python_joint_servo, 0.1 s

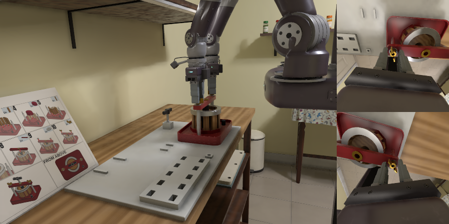R joints -3 13 32 107 0 28 159, 388 -170 1031, -1 0 -100, 40 -91 -1, 30. L joints -27 18 32 97 0 33 -161, 389 21 1031, -1 0 -100, -13 -99 0, 30. Torso joints 815. Base. Camera 80 936 1222, 42 -88 -24, -91 -42 -5
right.servo_j([-0.059, 0.229, 0.565, 1.871, 0.004, 0.483, 2.780])
right.gripper.move(0.030)
left.servo_j([-0.471, 0.318, 0.560, 1.693, 0.003, 0.575, -2.802])
left.gripper.move(0.030)
torso.move(0.815)
base.move(0.000, 0.000, 0.000)

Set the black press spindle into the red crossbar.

right.servo_j([-0.060, 0.187, 0.536, 1.884, 0.003, 0.541, 2.783])
left.servo_j([-0.469, 0.276, 0.537, 1.708, 0.003, 0.625, -2.804])
base.move(0.000, 0.000, -0.001)
